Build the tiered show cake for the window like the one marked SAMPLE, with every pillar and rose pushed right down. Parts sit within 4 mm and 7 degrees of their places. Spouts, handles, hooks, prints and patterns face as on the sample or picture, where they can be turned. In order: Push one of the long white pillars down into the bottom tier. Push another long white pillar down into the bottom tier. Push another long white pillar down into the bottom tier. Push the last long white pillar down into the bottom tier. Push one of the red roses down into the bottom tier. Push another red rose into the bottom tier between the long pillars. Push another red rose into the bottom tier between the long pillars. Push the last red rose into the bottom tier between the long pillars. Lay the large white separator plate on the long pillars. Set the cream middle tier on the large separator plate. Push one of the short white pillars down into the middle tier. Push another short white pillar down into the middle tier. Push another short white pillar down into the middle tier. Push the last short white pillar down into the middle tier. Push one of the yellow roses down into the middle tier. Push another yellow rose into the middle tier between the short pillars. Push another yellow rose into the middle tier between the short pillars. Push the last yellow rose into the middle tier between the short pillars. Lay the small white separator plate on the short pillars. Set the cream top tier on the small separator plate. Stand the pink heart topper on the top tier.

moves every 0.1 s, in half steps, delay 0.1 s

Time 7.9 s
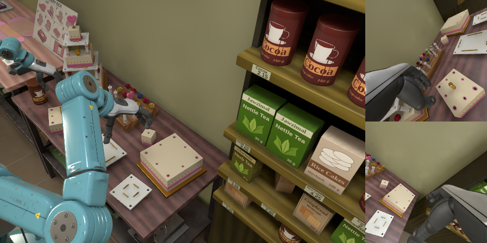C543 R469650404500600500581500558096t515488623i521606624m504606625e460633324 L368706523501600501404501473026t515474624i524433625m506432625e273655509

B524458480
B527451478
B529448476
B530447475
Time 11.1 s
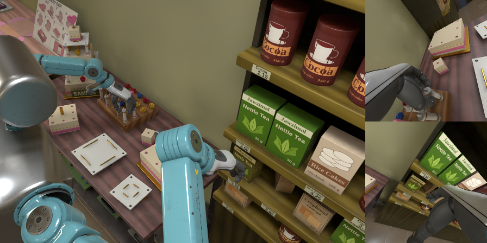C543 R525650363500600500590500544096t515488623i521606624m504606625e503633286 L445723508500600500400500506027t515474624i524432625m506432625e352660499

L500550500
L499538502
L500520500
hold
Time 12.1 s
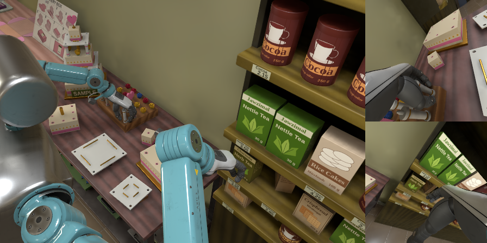C543 R525650363500600500590500544096t515488623i521606624m504606625e503633286 L445733508500600500400500506022t515472624i524435625m506435625e354665498

Li500504500m500505500
Lt500497500i500504500
Lt500497500i500504500m500505500
Lt500496500i500504500m500505500
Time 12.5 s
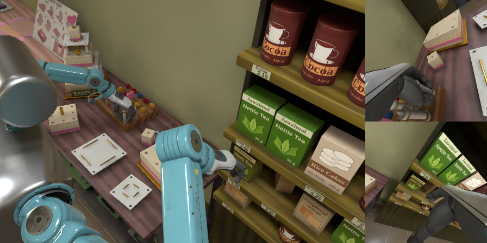C543 R525650363500600500590500544096t515488623i521606624m504606625e503633286 L445733508500600500400500506013t515468624i524439625m506441625e354665498

Li500504500m500505500
Lt500501500i500504500m500500499
Li500505500m500500499
Lt500497499i500501500m500503499
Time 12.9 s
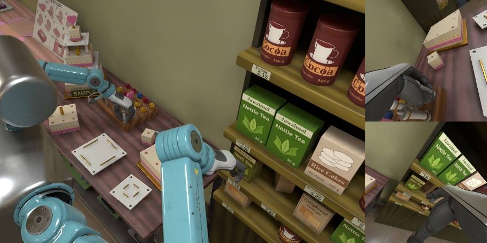C543 R525650363500600500590500544096t515488623i521606624m504606625e503633286 L445733508500600500400500506008t515466625i524443625m506443626e354665498

Lt501489497i499502498m500506498
Lt501486496i499504497m500508497
hold
hold
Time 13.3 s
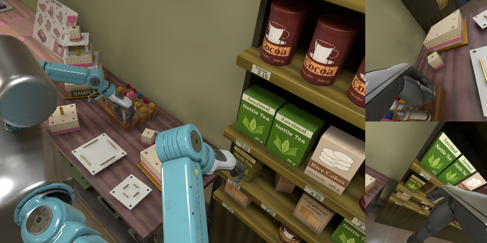C543 R525650363500600500590500544096t515488623i521606624m504606625e503633286 L445733508500600500400500506007t515466624i524444625m506443626e354665498

L498492499
L498476499t501487496m499509496
L498456499t501486495i498505498m499510495
L501438498t501484495i498506498m499511495
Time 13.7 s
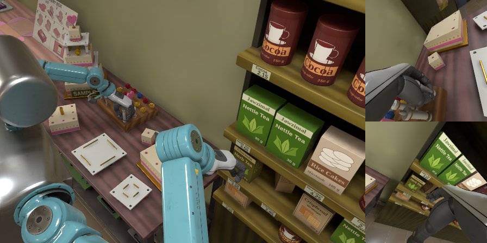C543 R525650363500600500590500544096t515488623i521606624m504606625e503633286 L445731508500600500400500506006t515465624i524445624m507443626e353664498

L517434487
L540444469e526490509
L563460454t501491497i499505499m500507497e549502511
L577476445
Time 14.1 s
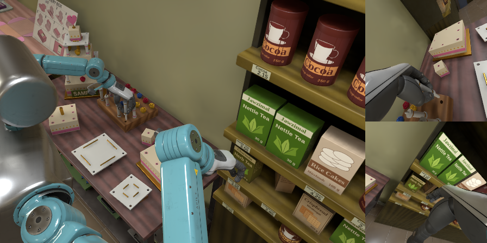C543 R525650363500600500590500544096t515488623i521606624m504606625e503633286 L449718504500600500400500506004t515464624i524444625m506445625e354660499

L585484438
L586486436t501490497i499505498
L585486438
L585488438
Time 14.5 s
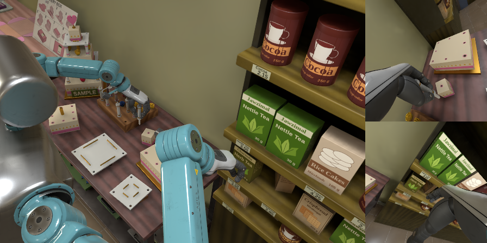C543 R525650363500600500590500544096t515488623i521606624m504606625e503633286 L466714492499600500400499506005t515465624i524444625m507445625e370664500

L583488437
L583488437e589504480
L583486437
L585486438501500498500
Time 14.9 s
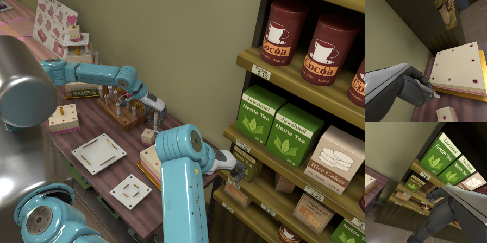C543 R525650363500600500590500544096t515488623i521606624m504606625e503633286 L484712479499600500400499506005t515465624i524444625m507445625e389667497

L583488437
L585486438
L585486438t500488496m499507496
L584486435t501487496m499508496
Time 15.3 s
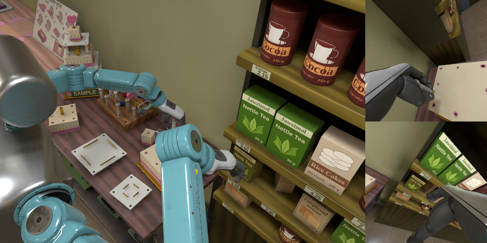C543 R525650363500600500590500544096t515488623i521606624m504606625e503633286 L502709465499600500400499506005t515465624i524444625m507445625e409667489

L579494439t501486495i499506498m499509495e578484440
L573506444t501484495
L555520458
L528532478
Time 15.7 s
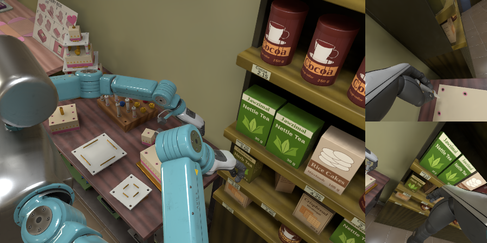C543 R525650363500600500590500544096t515488623i521606624m504606625e503633286 L519708452499600500400499506004t515464624i524444625m507445625e426664476

L508530496m498510495
L502516501
hold
hold
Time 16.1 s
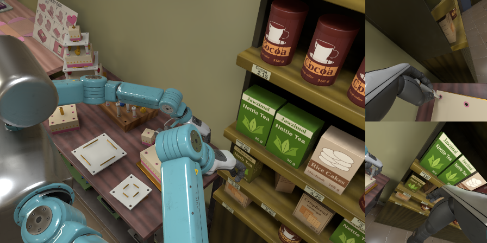C543 R525650363500600500590500544096t515488623i521606624m504606625e503633286 L522713450500600500400500506003t515463624i524444625m506446625e429666471

Lt500489496m500506497
L499500502t500491497i498505498m501505497
hold
L499500502
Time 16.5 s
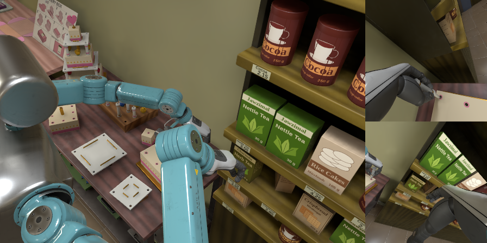C543 R525650363500600500590500544096t515488623i521606624m504606625e503633286 L522713450500600500400500506003t515464624i524444625m506447625e429666471

hold
L499500502
hold
Lt499489496i499506498
hold
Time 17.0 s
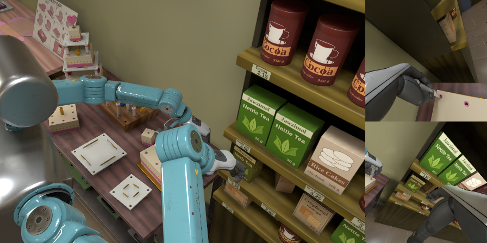C543 R525650363500600500590500544096t515488623i521606624m504606625e503633286 L522713450500600500400500506004t516464624i524443625m507447625e429666472

L498502499501500496500m499506497
L497506498500500493500t499488496
L498510499m499507496
L500512500501500496500t500487496i498507498
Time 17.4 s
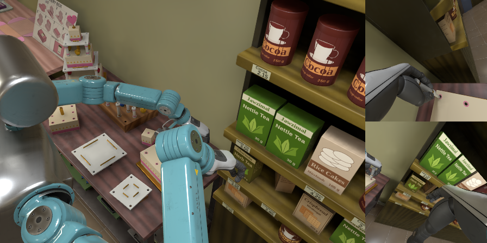C543 R525650363500600500590500544096t515488623i521606624m504606625e503633286 L522714450503600500400503506003t515463624i525443625m506447625e427668473

L500514500m500508496
L497516500i498508497
Lt500486495
Lt500485495
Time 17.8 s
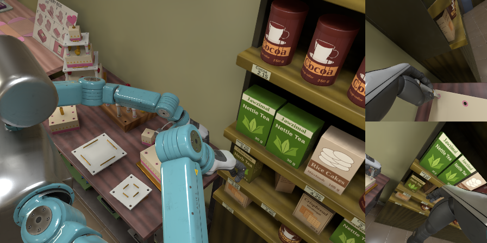C543 R525650363500600500590500544096t515488623i521606624m504606625e503633286 L522716450505600501400505506003t515464624i524444625m506447625e426669473

hold
hold
L500512500
L500522500
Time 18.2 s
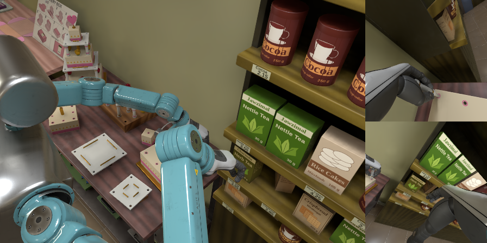C543 R525650363500600500590500544096t515488623i521606624m504606625e503633286 L522716450505600501400505506003t515463624i525444625m506447625e426669473

L498528499
L497528500
L497528500
L498526499
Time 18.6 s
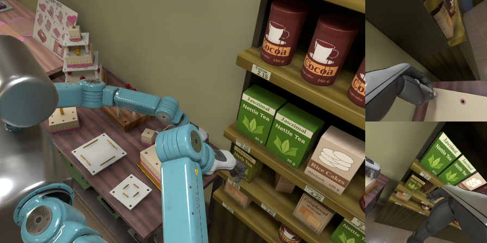C543 R525650363500600500590500544096t515488623i521606624m504606625e503633286 L522720450505600501400505506003t515463624i525444625m506447625e426671472

L498518499
hold
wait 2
L498514499
L497520500
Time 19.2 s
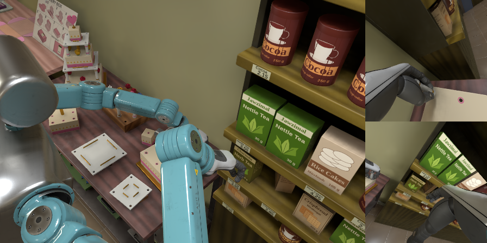C543 R525650363500600500590500544096t515488623i521606624m504606625e503633286 L522723450505600501400505506003t515463624i525444625m506447625e426673472

L497524500
L497524500
L497524500
L497522500
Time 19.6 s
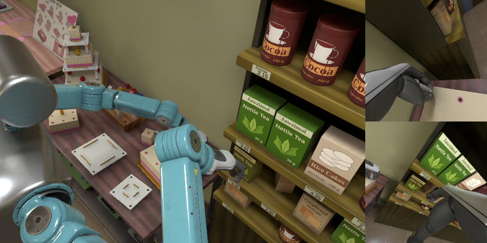C543 R525650363500600500590500544096t515488623i521606624m504606625e503633286 L522724450506600501400506506003t515463624i525444625m506447624e426673471

L497512500t502484494m499507497
L500502500
L500500500
hold
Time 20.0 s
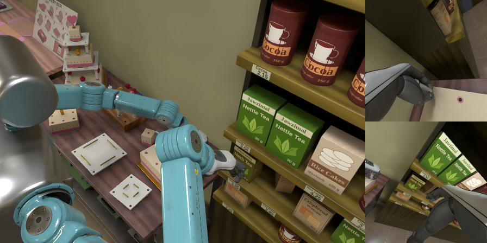C543 R525650363500600500590500544096t515488623i521606624m504606625e503633286 L522724450505600501400504506002t515463624i525444625m506447625e426673471

hold
Lt501492498i499504499m500504499
Lt500501500i500501500m500501500
Li500499500m500499500
Lt500502500i500499500m500498500
Lt500502500i500498500
Lt500502500i500497500m500497500
Lt500508500i499491500m500488500
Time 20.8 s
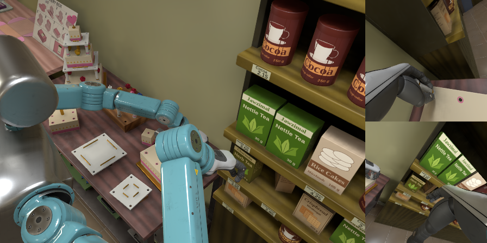C543 R525650363500600500590500544096t515488623i521606624m504606625e503633286 L522724450504600501400504506008t515466624i525441626m505445625e426673471

Lt500508500i499488499m500484500
Li499492500m501484500
Li500497500m501495500
Lm501501500
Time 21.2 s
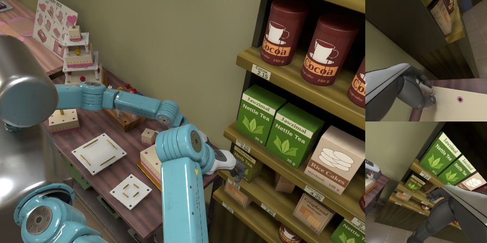C543 R525650363500600500590500544096t515488623i521606624m504606625e503633286 L522724450504600501400504506028t515473624i524431625m506429625e426673471

Li500501500
L500490500
L500472500e503482510
L500444500e504468515
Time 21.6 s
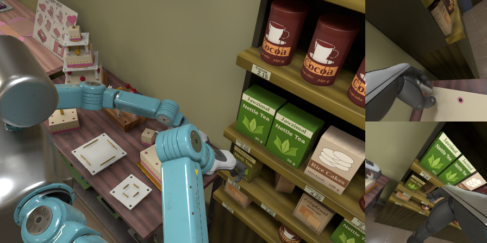C543 R525650363500600500590500544096t515488623i521606624m504606625e503633286 L522722450504600500400504506027t515474624i524432625m507432625e426673471

L499416502
L493402507500496500500
L481404516499490502500
L463432530499482502500
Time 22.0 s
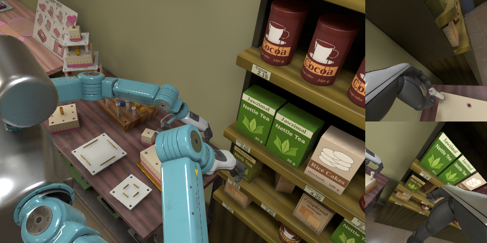C543 R525650363500600500590500544096t515488623i521606624m504606625e503633286 L521705450505600501400505504027t515474624i524432625m507432625e426665475

L441470546499472502500
L426500557499464502500e440504552
L424508561499462502500
L424508561499462502500
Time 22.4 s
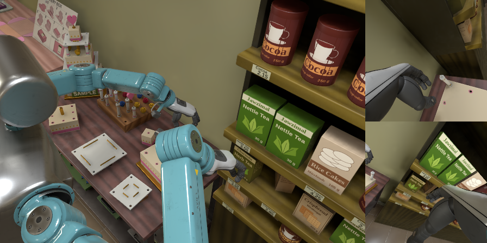C543 R525650363500600500590500544096t515488623i521606624m504606625e503633286 L508699461504600501402504482027t515474624i524432625m507432625e418663484

L422510560499462502500
L424510561499462502500
L424508561499462502500
L424508561500462503500e438498527
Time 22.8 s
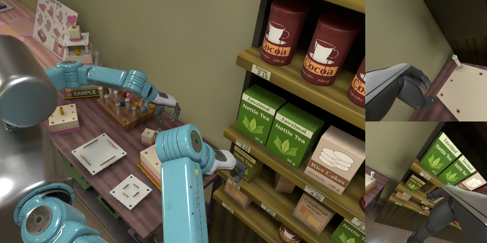C543 R525650363500600500590500544096t515488623i521606624m504606625e503633286 L492701474503600501410503456027t515474624i524432625m507432625e404665492

L424508561500460503500e441496524
L424508561499462502500e439498520
L424508561499462502500e438498517
L422508560499462502500
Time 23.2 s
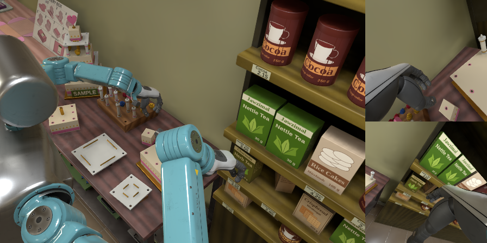C543 R525650363500600500590500544096t515488623i521606624m504606625e503633286 L473703488502600501429502430027t515474624i524432625m507432625e387665498

L422508560499462502500
L424510561500462503500
L424508561500462503500
L424508561499462502500
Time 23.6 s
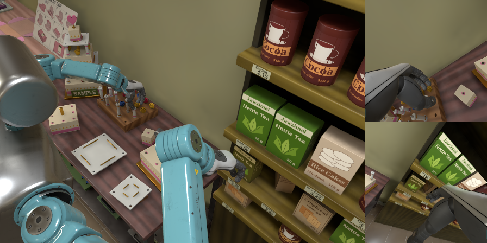C543 R525650363500600500590500544096t515488623i521606624m504606625e503633286 L456704501501600501451501413027t515474624i524432625m507432625e374664500

L424506561499462502500e443484503
L426512557499462502500e447482501
L431518554499466502500
L448528541499474502500
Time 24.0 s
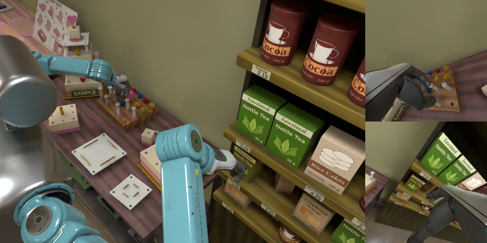C543 R525650363500600500590500544096t515488623i521606624m504606625e503633286 L443706512501600500474500403027t515474624i524432625m507432625e364662501

L471536523502484501500
L489532509502494501500
hold
hold
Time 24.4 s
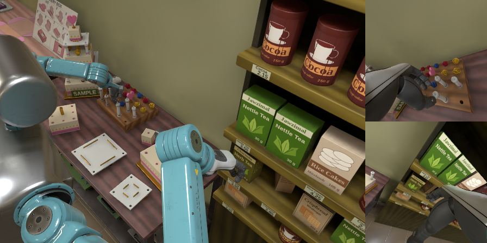C543 R525650363500600500590500544096t515488623i521606624m504606625e503633286 L437713517500600500484500401027t515474624i524432625m507432625e359662500

L500500500
hold
L501508498
L502520497
L504536498
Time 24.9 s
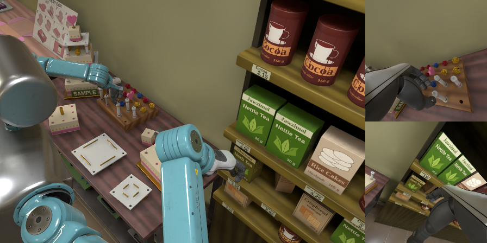C543 R525650363500600500590500544096t515488623i521606624m504606625e503633286 L437714516500600500484500401027t515474624i524432625m507432625e360663500

L503552500
L500562500
L498564499
L500556500
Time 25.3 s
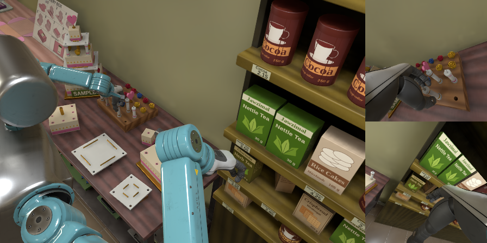C543 R525650363500600500590500544096t515488623i521606624m504606625e503633286 L437727516500600500484500401027t515474624i524432625m507432625e360668498

L500544500
L500528500
L500512500
hold
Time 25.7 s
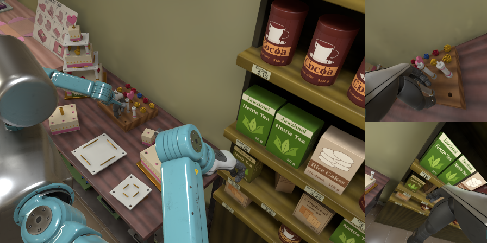C543 R525650363500600500590500544096t515488623i521606624m504606625e503633286 L437733516500600500484500401027t515474624i524432625m507432625e361670497

hold
Lt500498500i500502500m500502500
Lt500496500i500505500m500504500
Lt500496500
Lt500496500i500505500m500504500
Lt500496500i500505500m500504500
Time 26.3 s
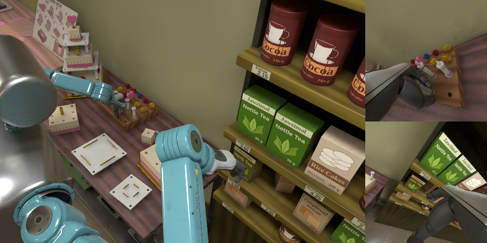C543 R525650363500600500590500544096t515488623i521606624m504606625e503633286 L437733516500600500484500401020t515471624i524436625m507435625e361671497

Li500505500m500504500
Lt500496500i500505500m500504500
Lt500496500i500505500m500504500
Lt500496500i500505500m500504500
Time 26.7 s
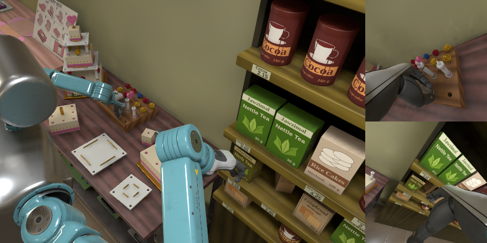C543 R525650363500600500590500544096t515488623i521606624m504606625e503633286 L437733516500600500484500401010t515466624i524442626m507441625e361671497

Lt500496500i500505500m500504500
Lt499500500i499501500m499500500
Lt500494498i499503499m500502499
Lt501487495i498506497m499505497
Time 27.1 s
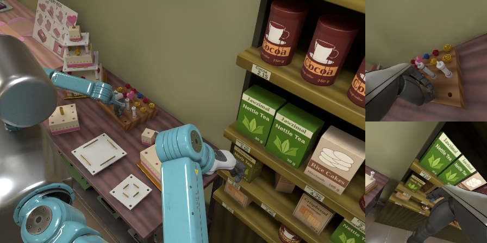C543 R525650363500600500590500544096t515488623i521606624m504606625e503633286 L437733516500600500484500401007t515465625i524444626m506442625e361670497

Lt502483493i498508496m500507496
hold
Lt502485495i498508497m500508497
L500498500
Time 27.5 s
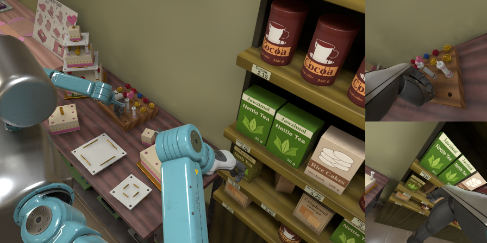C543 R525650363500600500590500544096t515488623i521606624m504606625e503633286 L437733516500600500484500401004t515463623i524445625m506442624e361671497

L500482500e501486506
L500462500
L501442498
L504430495500502500500
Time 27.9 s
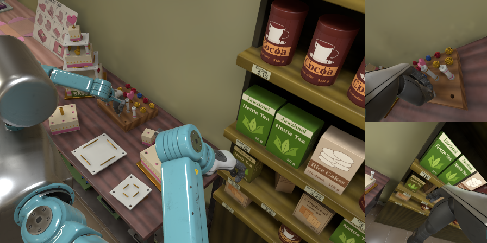C543 R525650363500600500590500544096t515488623i521606624m504606625e503633286 L437728516500600500484500401004t515463624i524445625m507443625e361668498

L514430478500512500500
L528438458499522502500
L540458442499530502500
L545480434500534500500
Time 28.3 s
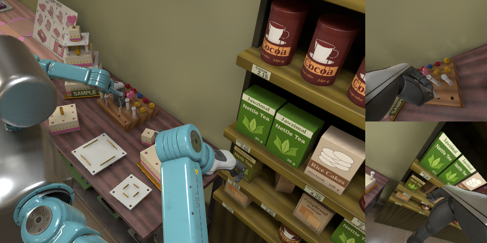C543 R525650363500600500590500544096t515488623i521606624m504606625e503633286 L441714510500600500473500404004t515463624i524445625m507443625e361664500

L546492430498536499500e532506501
L547494428498538499500e534504500
L547494428500538500500
L547494428500538500500
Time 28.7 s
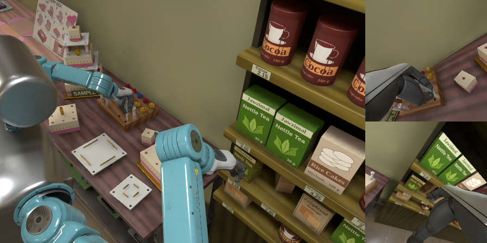C543 R525650363500600500590500544096t515488623i521606624m504606625e503633286 L452712493500600500445500416004t515463624i524445625m507443625e370666500

L547494428500538500500
L547494428500538500500
L547492428498538499500
L546494430497536500500e549502494
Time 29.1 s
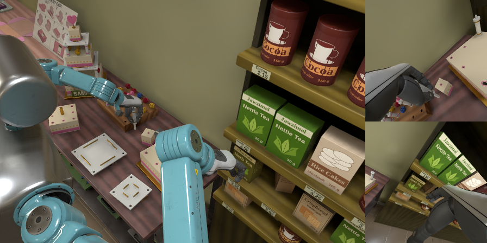C543 R525650363500600500590500544096t515488623i521606624m504606625e503633286 L461710480500600501426500432004t515463624i524445625m507443625e377668499

L546494430499536502500
L548492431500538500500
L547494428498538499500
L547494428498538499500
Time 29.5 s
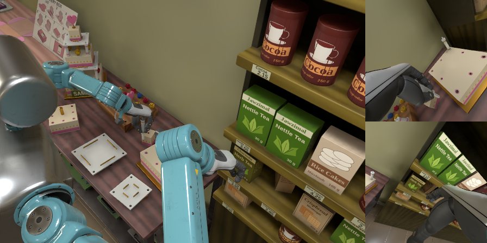C543 R525650363500600500590500544096t515488623i521606624m504606625e503633286 L472709463500600500409500458004t515463624i524445625m507443625e391670496

L547494428500538500500
L546494430500536500500e554494480
L546492430500536500500e555492478
L547492428498538499500e555494476
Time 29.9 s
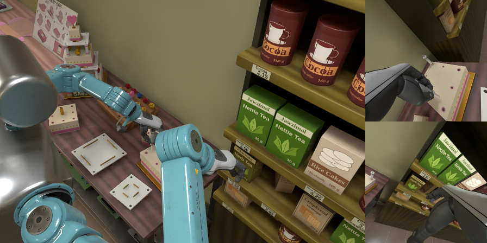C543 R525650363500600500590500544096t515488623i521606624m504606625e503633286 L481708449499600500402500481004t515463624i524445625m507443625e400670492

L547494428498538499500
L546496430498536499500
L544504433500534500500
L538516441500532500500
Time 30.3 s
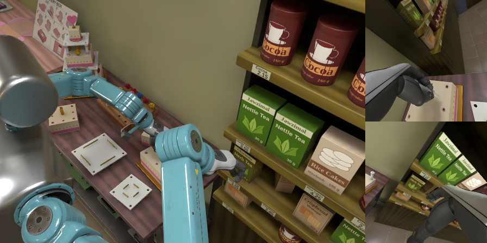C543 R525650363500600500590500544096t515488623i521606624m504606625e503633286 L492707432499600500401499511004t515463624i524445625m507443625e415669484

L524528463498520499500
L509534484498508499500
L502524497
hold
